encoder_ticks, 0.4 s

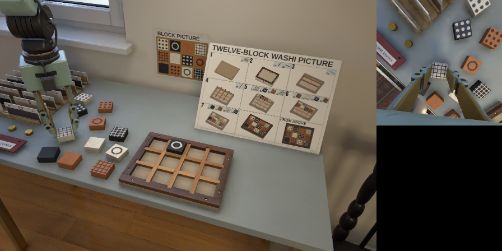R joints -19 48 103 0 29 -21, 768 260 48, 0 0 -100, 66 -75 0, 49. Torso joints 143. Camera 193 -326 614, 77 22 -60, 30 -96 3
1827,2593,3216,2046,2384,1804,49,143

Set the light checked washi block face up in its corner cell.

1866,2556,3228,2052,2411,1709,39,143
